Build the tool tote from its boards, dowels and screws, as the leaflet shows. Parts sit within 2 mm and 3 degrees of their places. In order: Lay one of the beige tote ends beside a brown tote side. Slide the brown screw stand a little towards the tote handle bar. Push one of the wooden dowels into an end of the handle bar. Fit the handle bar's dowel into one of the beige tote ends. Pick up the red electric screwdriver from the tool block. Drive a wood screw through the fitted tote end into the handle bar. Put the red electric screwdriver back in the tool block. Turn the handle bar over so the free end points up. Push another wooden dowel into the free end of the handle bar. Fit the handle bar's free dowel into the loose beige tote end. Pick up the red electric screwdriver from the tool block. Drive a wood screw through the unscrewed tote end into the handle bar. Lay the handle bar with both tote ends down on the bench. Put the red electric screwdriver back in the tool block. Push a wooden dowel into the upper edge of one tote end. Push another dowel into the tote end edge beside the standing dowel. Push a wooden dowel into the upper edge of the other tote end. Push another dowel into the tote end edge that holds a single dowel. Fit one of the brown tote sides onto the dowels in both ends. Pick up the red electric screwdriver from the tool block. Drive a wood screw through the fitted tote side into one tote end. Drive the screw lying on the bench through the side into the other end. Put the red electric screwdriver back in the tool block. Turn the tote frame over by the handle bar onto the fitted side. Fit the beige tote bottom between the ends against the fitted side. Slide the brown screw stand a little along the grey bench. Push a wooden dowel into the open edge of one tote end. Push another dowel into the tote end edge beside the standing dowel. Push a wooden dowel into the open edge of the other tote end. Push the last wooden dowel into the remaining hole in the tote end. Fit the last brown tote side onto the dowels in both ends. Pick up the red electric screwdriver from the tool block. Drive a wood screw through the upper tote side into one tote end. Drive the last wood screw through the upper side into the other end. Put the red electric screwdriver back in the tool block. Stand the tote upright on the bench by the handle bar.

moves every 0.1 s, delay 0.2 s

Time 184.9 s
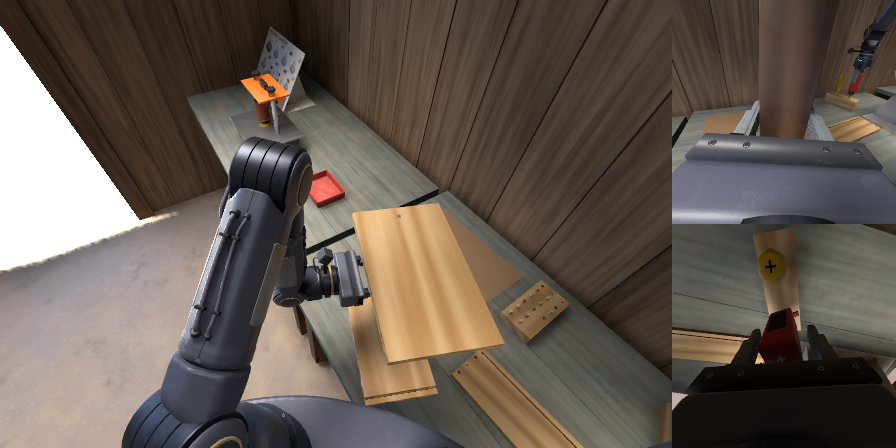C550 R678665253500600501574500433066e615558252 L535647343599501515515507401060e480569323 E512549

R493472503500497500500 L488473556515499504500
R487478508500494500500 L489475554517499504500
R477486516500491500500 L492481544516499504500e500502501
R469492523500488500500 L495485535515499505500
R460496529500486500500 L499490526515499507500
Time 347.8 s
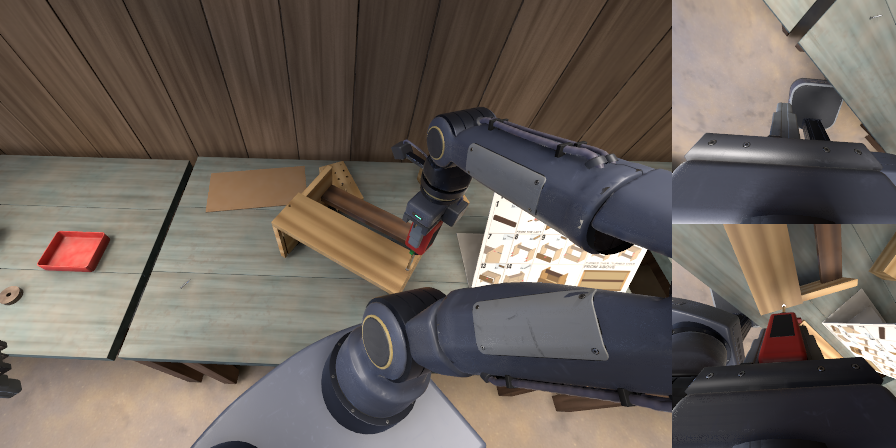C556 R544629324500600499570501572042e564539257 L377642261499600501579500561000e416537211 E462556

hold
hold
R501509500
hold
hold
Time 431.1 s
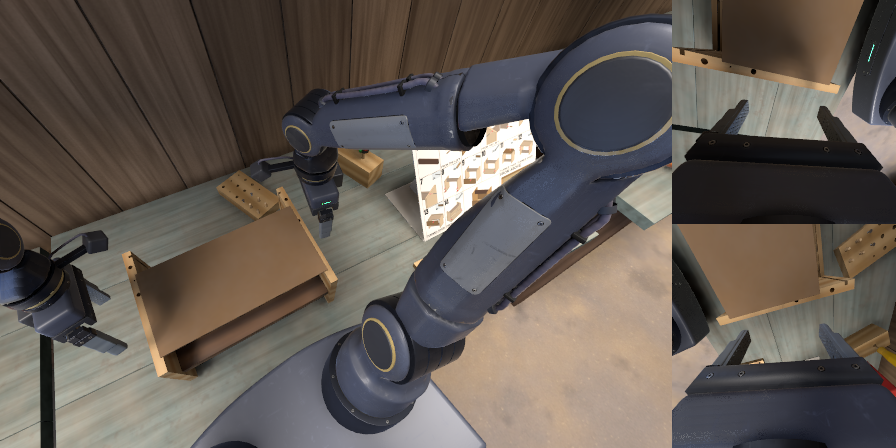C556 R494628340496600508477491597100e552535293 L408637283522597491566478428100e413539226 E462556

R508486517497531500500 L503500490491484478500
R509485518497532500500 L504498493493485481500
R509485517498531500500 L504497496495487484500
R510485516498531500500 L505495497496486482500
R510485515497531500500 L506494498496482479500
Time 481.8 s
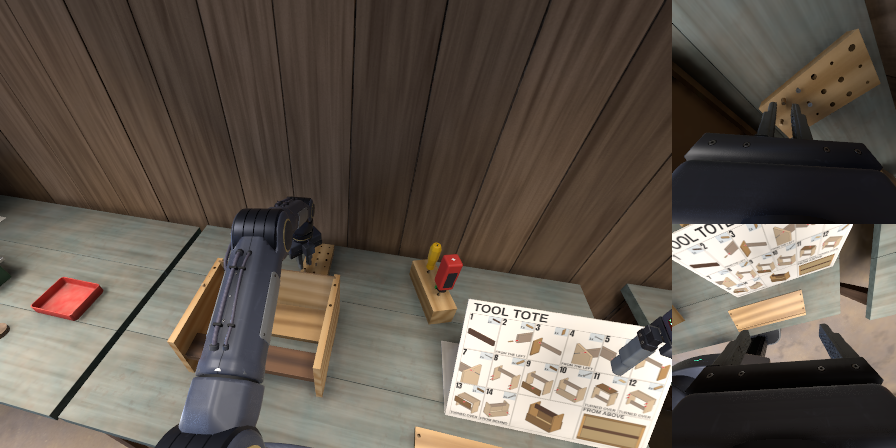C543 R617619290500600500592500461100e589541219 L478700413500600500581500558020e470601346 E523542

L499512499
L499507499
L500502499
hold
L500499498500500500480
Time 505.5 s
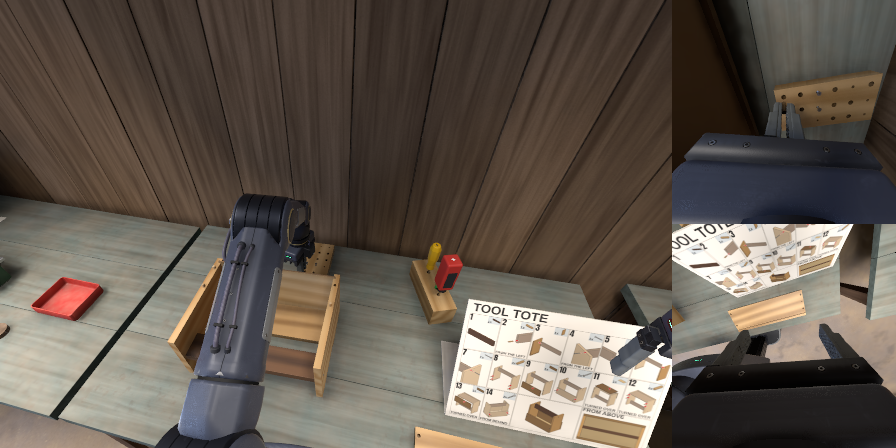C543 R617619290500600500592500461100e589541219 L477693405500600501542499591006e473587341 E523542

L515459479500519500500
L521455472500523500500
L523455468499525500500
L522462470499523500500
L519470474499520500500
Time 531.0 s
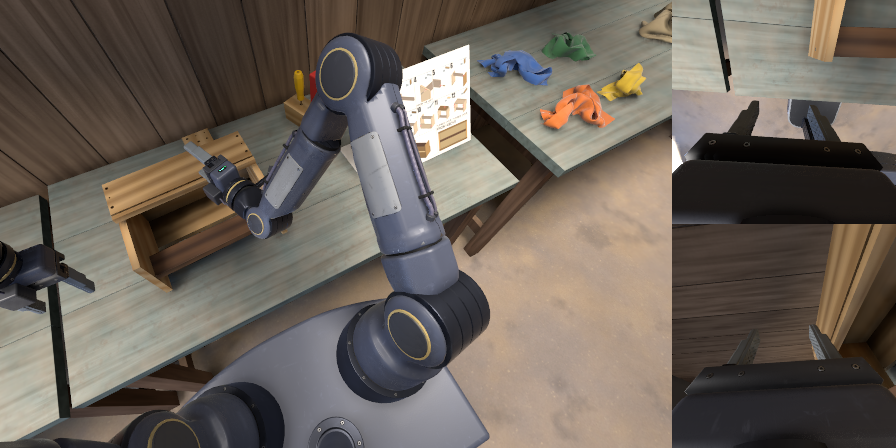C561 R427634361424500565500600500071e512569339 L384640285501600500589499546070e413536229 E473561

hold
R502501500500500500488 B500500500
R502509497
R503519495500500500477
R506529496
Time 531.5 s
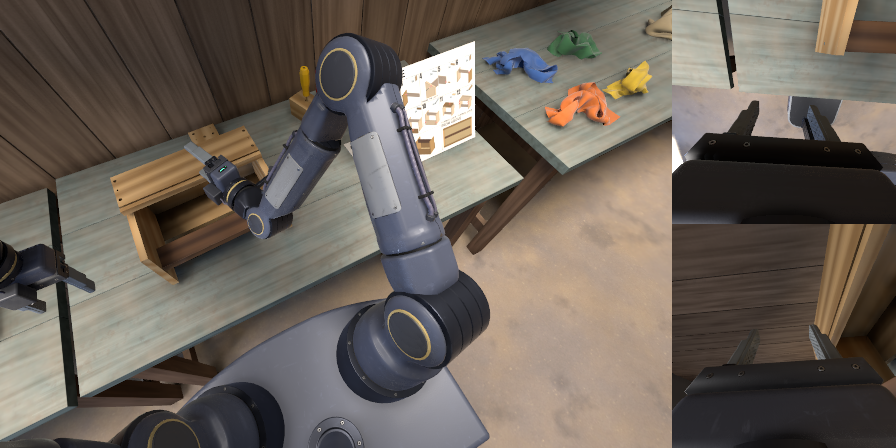C561 R426636360424501565500600500071e511570338 L384640285500600500589500546070e412536227 E473561

R508533497500499501471
R507533497
R506531497
R504528498
R501523500
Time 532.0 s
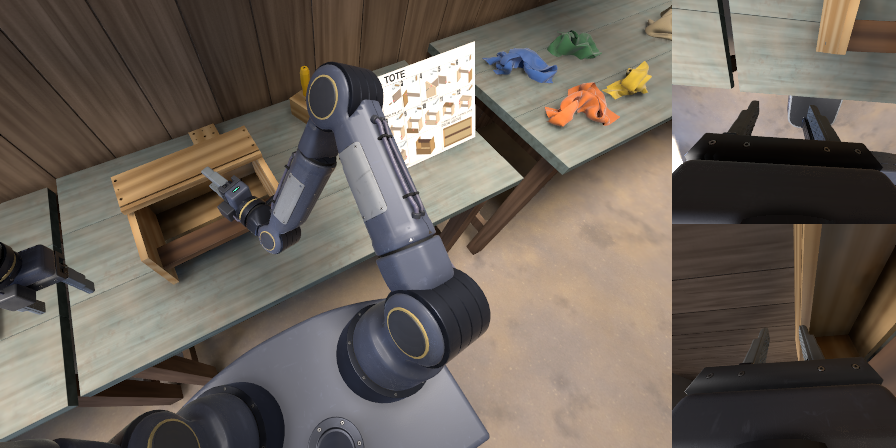C561 R429653359423500564500600499042e506585344 L384640285500600500589500546070e412536227 E473561

R495514505
R491504508
R494499506
hold
hold
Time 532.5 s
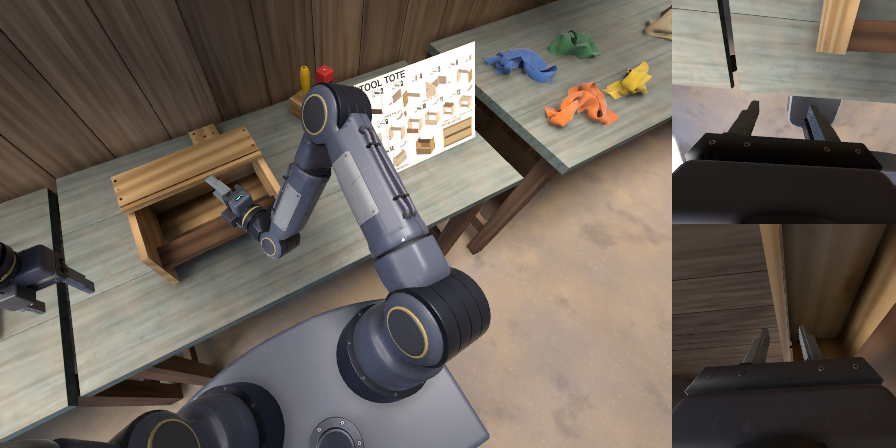C561 R427660361423500564500600499042e504591345 L384640284500600500589500546070e413536227 E473561

R501499499
hold
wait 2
R494499505501500500500
R487500510
R483500513e491502496
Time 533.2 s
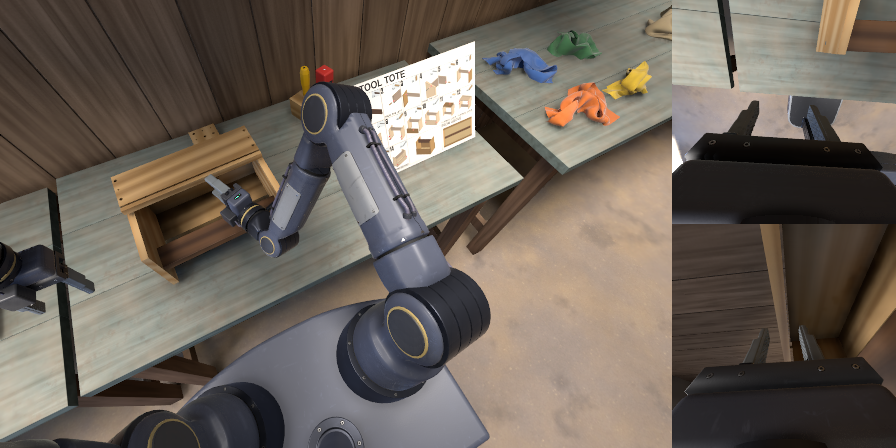C561 R426659362423500564500600500042e504591345 L384640285500600500589500546070e412536227 E473561

R484500512
R485499511
R487499510500499500500
R493499506
hold
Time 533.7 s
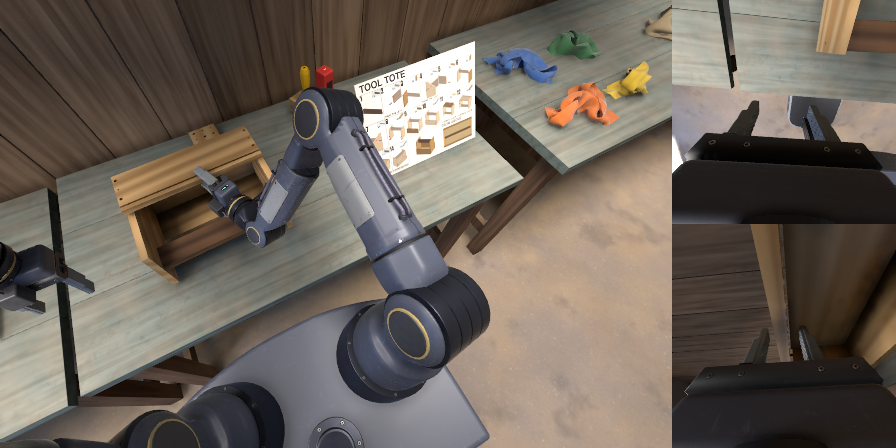C561 R417660369423500564500600500042e500592343 L384640285500600500589500546070e413536227 E473561

hold
R501499499501500500460
R501499499501500500460
R501499499500500500460
hold
R501499500500500500470
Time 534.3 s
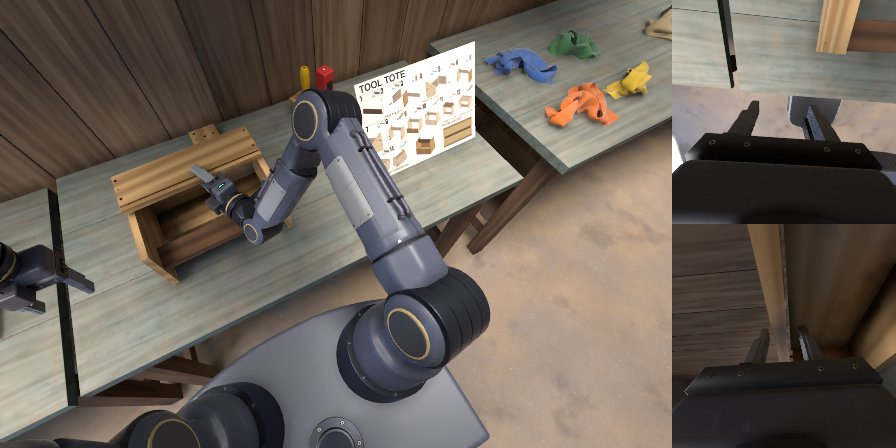C561 R416660369423499563500600501037e500592343 L384640284500600500589500546070e413536227 E473561

hold
hold
hold
hold
hold
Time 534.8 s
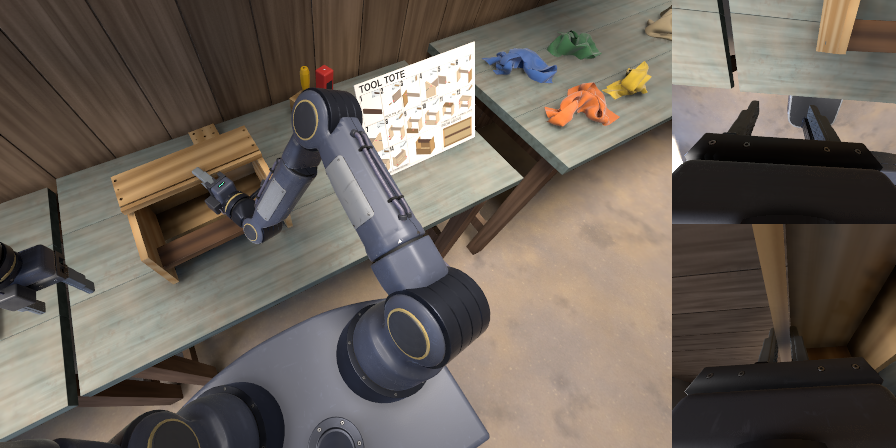C561 R416659370423499563500600501016e500592343 L384640285500600500589500546070e412536228 E473561

R503491497 L505494505502500495497
R505480496499500500500 L508488512505501489500
R510469499498501500500 L511485515506501486500
R518467506494502499500 L512485517506501485500
R530470519488503498500 L513485520507501485494
R540475529483505497500 L513485521507501485490
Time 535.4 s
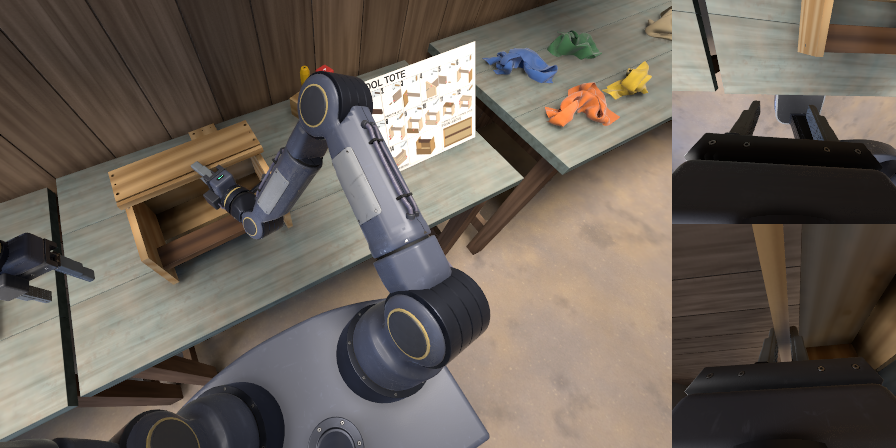C561 R421649370424505564503600495016e507580342 L388635291519598507588480544067e411537228 E473561

R547477532478506496500 L514486521506501485500
R549477530476507497500 L514487522506500485497
R547480524477507498500 L515488523507500486500
R543483520477508499500 L515489525507500485497
R535487514480507499500 L514490524507501485500
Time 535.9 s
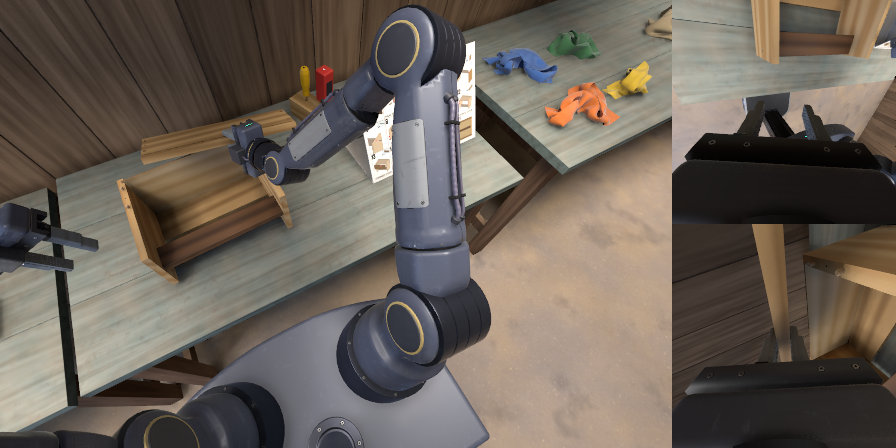C561 R444638385432538563507589454016e534557334 L395628303545588518579452539054e405540233 E473561

R531489510482506500500 L514490525507501485497
R532490507479507501500 L513491524507500485500
R536489505475510501500 L514492524507500486497
R535488500471511502500 L513493522507500486500
R531488495470511504500e501487482 L512494522507501485500
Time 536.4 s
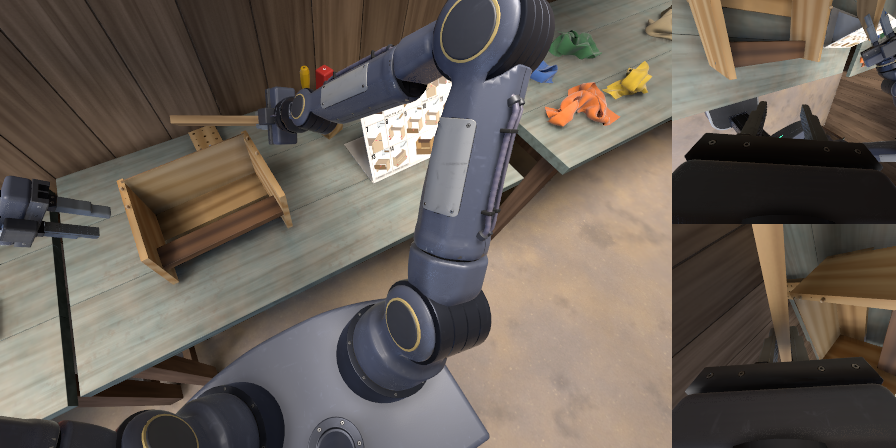C561 R462633390441563550499562421016e544546322 L402623316566570527563428531045e398546240 E473561

R526489492470512505500 L512495522507501485500
R522490489469512505500 L513495523507500485497
R514491484470511506500 L512496522507500486500
R508491482470511507500 L511497522507500486500
R502492480470511508500 L511498521507500486500
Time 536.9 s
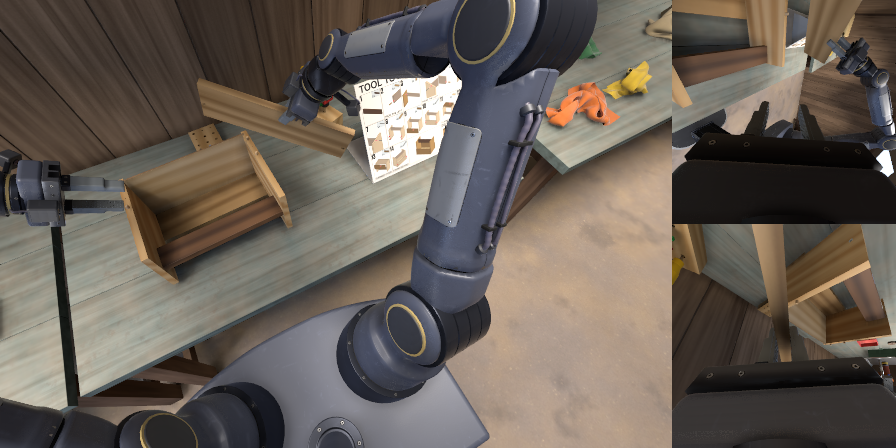C561 R475628385442579520477508403016e544541316 L408621329583545533541411520042e390556247 E473561

R496492479470511509500 L511499520507500486500
R491492478470510511500 L510500519507500486500
R487491477470509512500 L509502518507500486500
R482491477469508512500 L510504518508499484500
R477492478470508513500 L510504517508499484500
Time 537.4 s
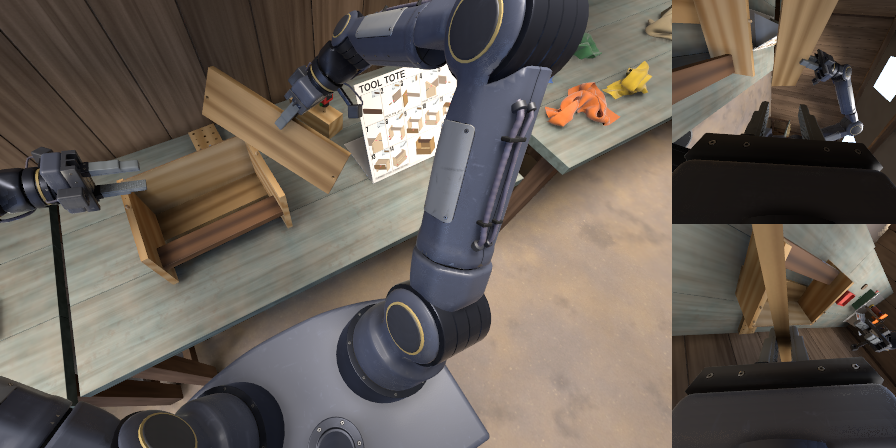C561 R472624374430570489463451421016e544544320 L413621340591518537516402508042e383569255 E473561

R474493479471507514500 L512503512505500489500
R473493479470506516500 L514501508503500495500
R472495480471504517500 L511499503
R470498481472503518500
R472501484475502517500
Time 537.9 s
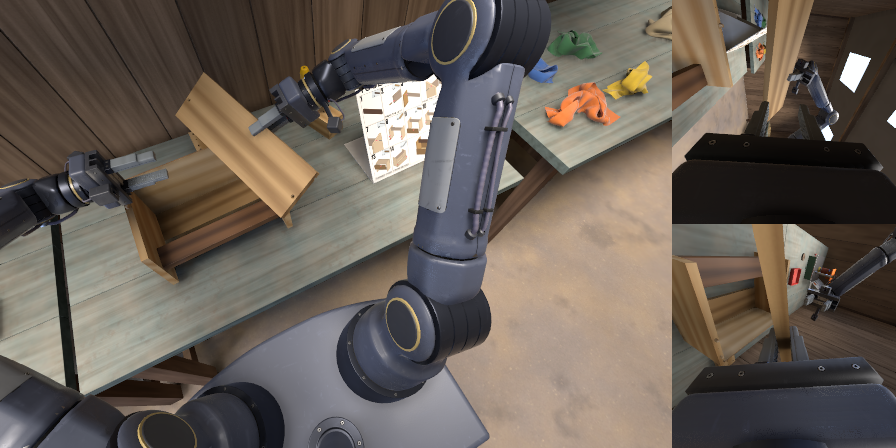C561 R458621363413536467475409466016e542552329 L419622346593500538500400500042e380579260 E473561

R476503487479501516500
R483502490485500513500
R490501493490500509500 L501499499
R495500496495500505500
hold
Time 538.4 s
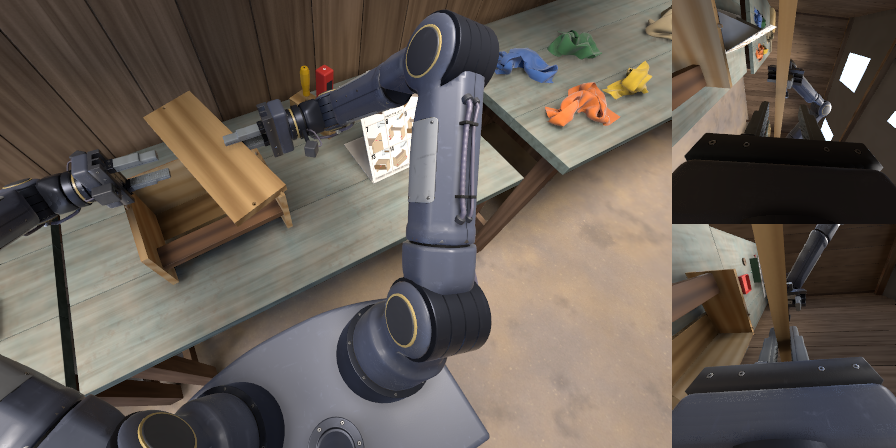C561 R446623357407502462498400499016e540565340 L419622346592500538500400500042e380578260 E473561

hold
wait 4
L500500499
hold
hold
hold
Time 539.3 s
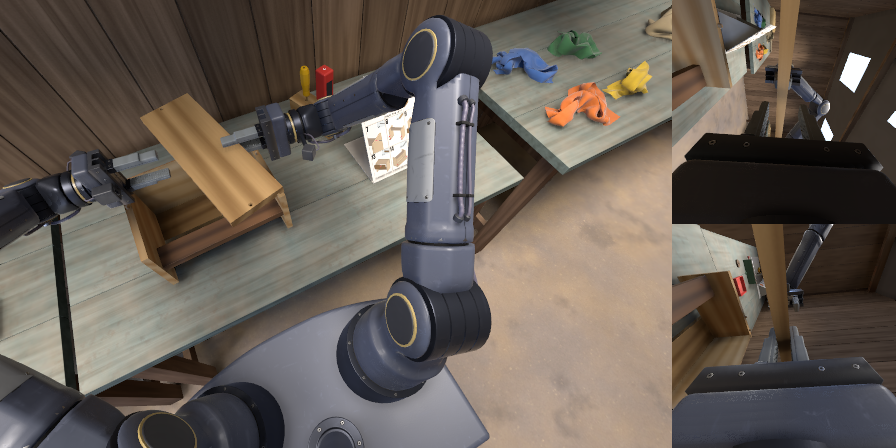C561 R446623357407501462499400500016e540566341 L419622346592500538500400500042e380579260 E473561

L509500502
L517500506
L522501508500500499500
L522502507
L521501506
L517500505
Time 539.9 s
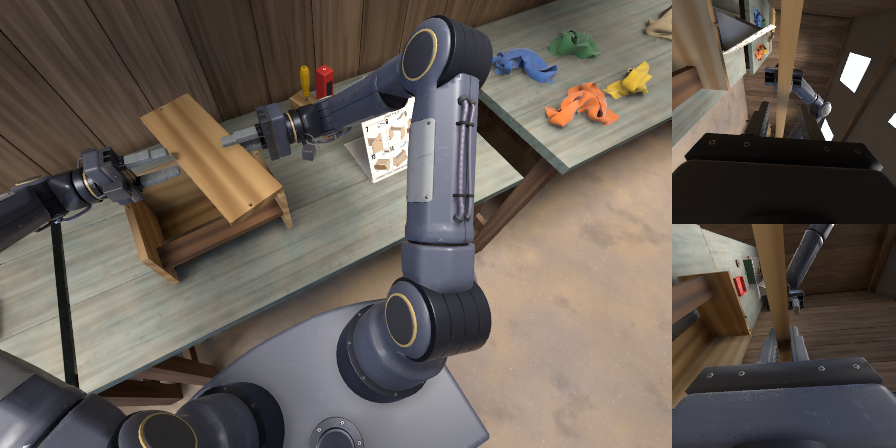C561 R446623357407501462499400500016e540566341 L425623349592499538499400500042e381579263 E473561

L510500503
hold
hold
L500499498500500500460
L500499499500500500460
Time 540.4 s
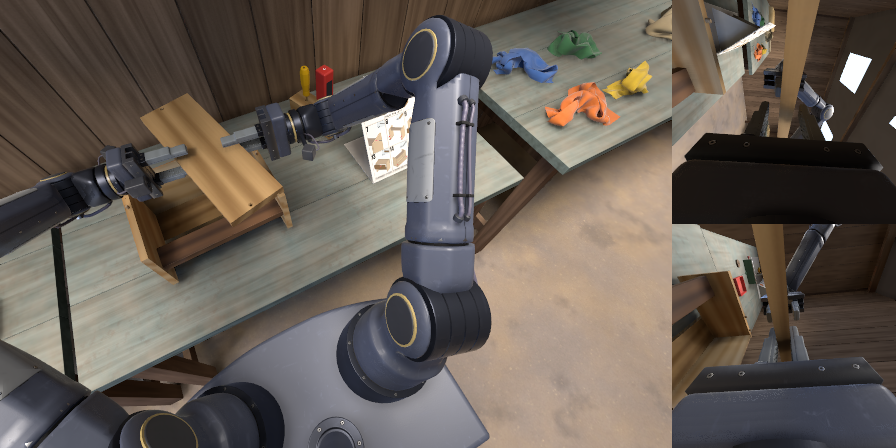C561 R446623357407501462499400500016e540566341 L431624351592499538499400500042e382579264 E473561

L500499499500500500460
hold
L501499499500500500469
hold
hold
hold
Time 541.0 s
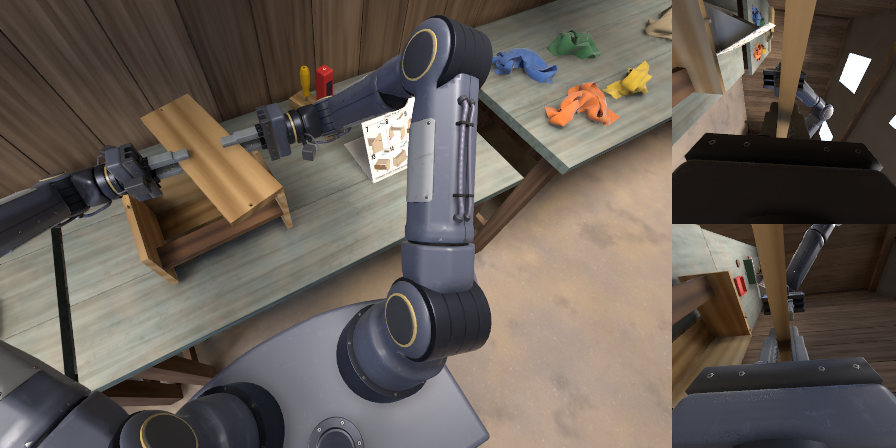C561 R446623357407501462499400500016e540566341 L431623351592499538499400500016e382579264 E473561

hold
hold
R500498498499500501526
hold
hold
R501499499500500501500
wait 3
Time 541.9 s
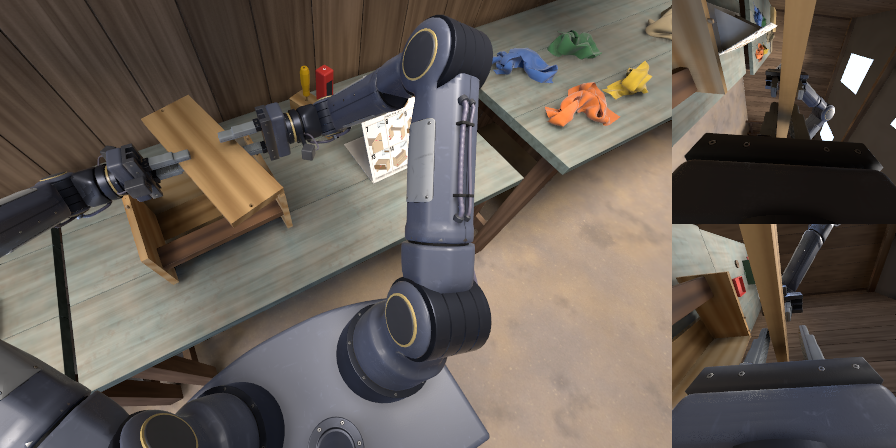C561 R446623357407500462500400500042e540566341 L431624351592500538500400501016e382579264 E473561

L500498499501500499500
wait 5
R499500498
hold
hold
hold
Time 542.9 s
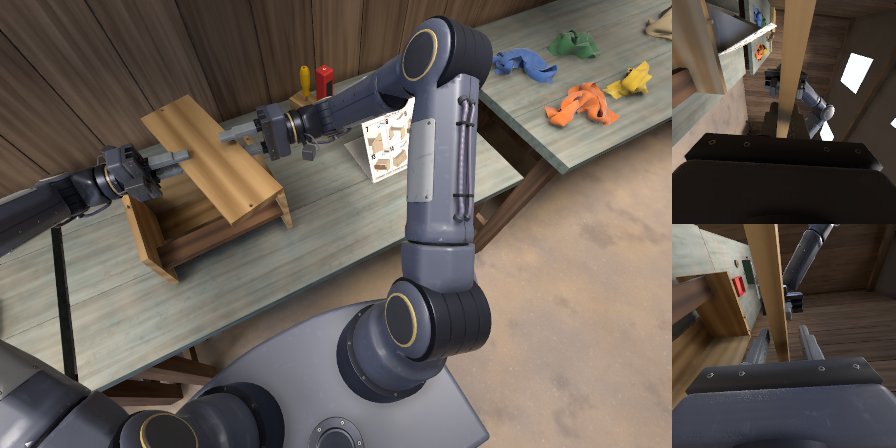C561 R446623357407500462500400500042e539566341 L431624351592500538500400500016e382579264 E473561

R512499503
R523499508501500500500
R529499512503499500500
R526499513507498499500
R516500511516495498500 L501498499
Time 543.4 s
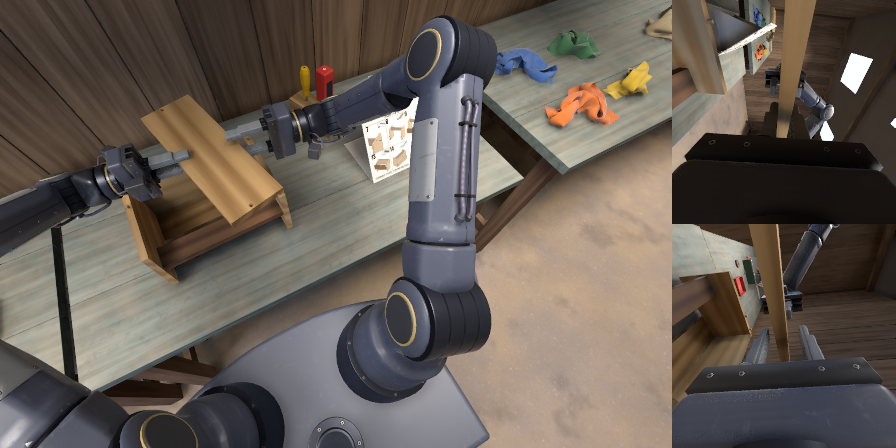C561 R452623359407500462500400499042e543566341 L431624351592500538500400500016e382579264 E473561

R504501510525491497500
R499503509530488497500
R501504508532487498500
R505504508531486498500
R508504507531485499500
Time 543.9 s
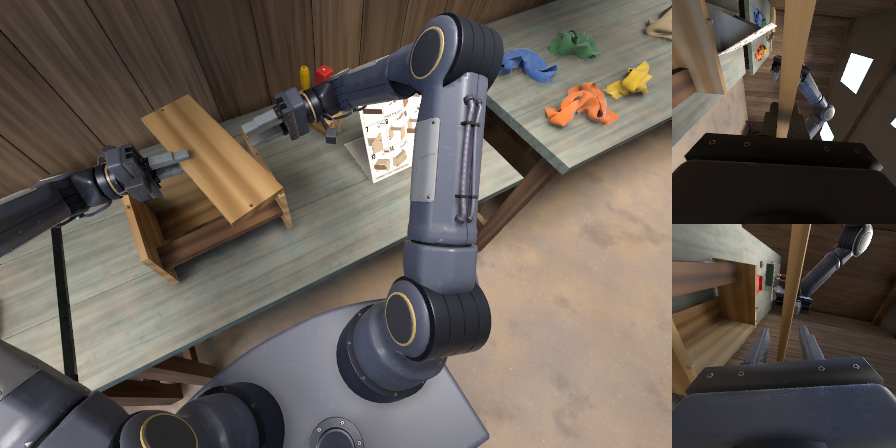C561 R457624366414521453499408461042e540564340 L431624351592500538500400500016e382579264 E473561

R512506507531483499500
R514506506530483499500
R517506505529481500500
R520506504528479500500
R523507503527478500500
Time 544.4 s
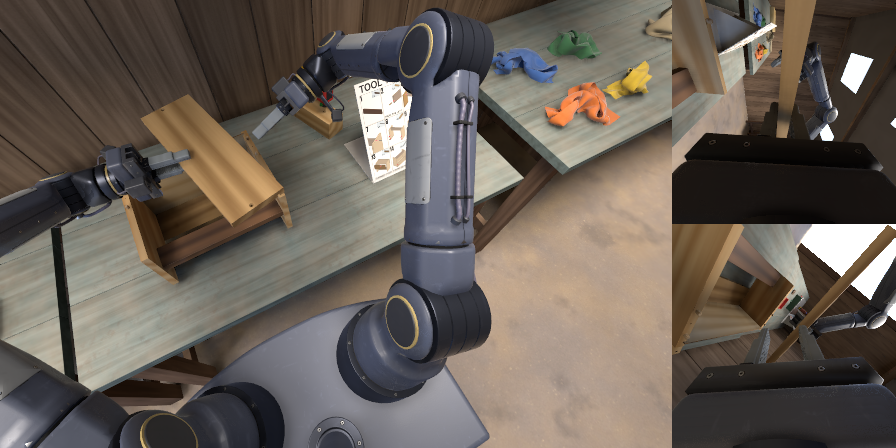C561 R462627370429550450516443420042e537561338 L431624351592500538500400500016e382579264 E473561

R524506502527477500500
R526506501525477500500
R528506500525475500500
R531507498524474499500
R532506497523473499500 L501496499
